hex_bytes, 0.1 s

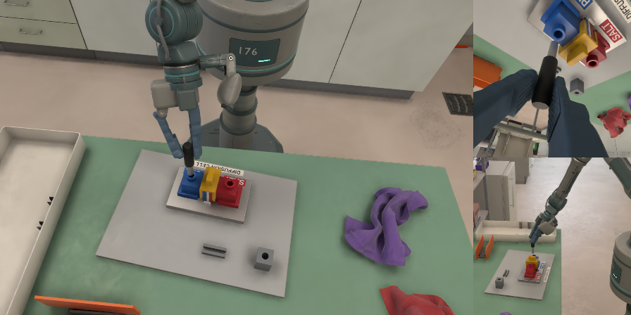R -49 567 396, 13 85 -51, 97 -1 23, 19. Camera 760, 6 83 56, 100 -7 0

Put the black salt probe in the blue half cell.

807802801800800800E4A
